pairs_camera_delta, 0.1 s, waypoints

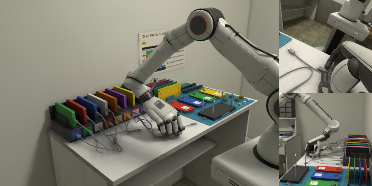R 146 184 1183, 24 86 45, 68 18 -71, 4, tips 25 49 154, 25 86 157, 9 62 105, -14 57 93, -31 57 82. Base. Camera 572, -2 -94 -34

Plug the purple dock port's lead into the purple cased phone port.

position x=+0 y=+0 z=+0 rotation rx=-0.1 ry=+0.0 rz=-0.1 grip=+3 thumb thumb_x=-1 thumb_y=-3 thumb_z=+2 index index_x=+0 index_y=+0 index_z=+0 middle middle_x=+0 middle_y=+0 middle_z=+0 ring ring_x=+0 ring_y=+0 ring_z=-1 little little_x=+1 little_y=-1 little_z=+3 | base forward=+0 left=+0 turn_left=+0.0
